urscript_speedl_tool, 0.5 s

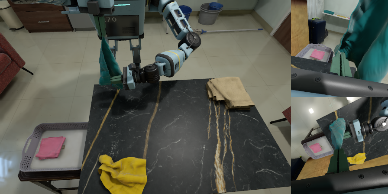R -164 335 545, 0 99 -16, 100 -1 -10, 2. L -168 556 492, -98 18 -7, -7 0 100, 2. Base. Camera 1471, 1 81 58, 100 -1 0

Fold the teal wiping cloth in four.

speedl(in_tool([0.000, -0.003, 0.001, 0.02, 0.05, -0.03]), a=5) # right
rq_move(252) # right
speedl(in_tool([-0.002, 0.005, -0.061, 0.02, -0.16, -0.01]), a=5) # left
rq_move(255) # left
set_base([0.000, 0.000, 0.000])
